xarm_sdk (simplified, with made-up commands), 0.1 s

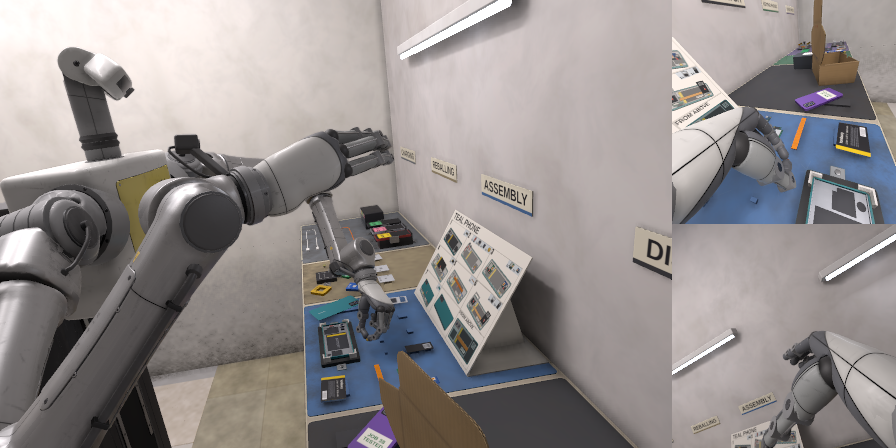R 508 -223 552, 36 90 -24, 88 -24 41, 104, tips 9 -10 133, 25 112 135, 7 113 135, -11 113 131. L 522 117 52, -31 -30 -90, -67 74 -2, 0, tips 18 -41 123, 19 -59 125, 7 -47 72, -11 -45 64. Base. Camera 512 -777 628, -4 96 -28, 99 0 -13
right.set_servo_cartesian([507.8, -222.6, 552.3, 120.5, -61.8, 130.7])
right.set_gripper_position(850)
right.move_thumb(8.8, -9.9, 133.1)
right.move_index(24.9, 112.2, 134.9)
right.move_middle(6.5, 112.7, 135.3)
right.move_ring(-11.4, 113.1, 131.4)
left.set_servo_cartesian([522.4, 116.8, 51.9, -179.0, -25.8, -138.1])
left.set_gripper_position(0)
left.move_thumb(18.0, -40.8, 122.8)
left.move_index(19.5, -59.4, 124.6)
left.move_middle(7.3, -47.4, 71.6)
left.move_ring(-10.7, -44.5, 64.2)
base.move(0.0, 0.0, 0.0)

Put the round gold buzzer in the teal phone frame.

right.set_servo_cartesian([507.6, -222.5, 552.4, 120.5, -61.8, 130.7])
left.set_servo_cartesian([471.2, 117.9, 56.7, -180.9, -29.1, -142.8])
left.move_thumb(18.9, -46.3, 120.9)
left.move_index(20.3, -54.1, 122.1)
left.move_middle(7.3, -47.4, 71.4)
left.move_ring(-10.7, -44.5, 64.1)
base.move(0.0, -0.1, 0.0)
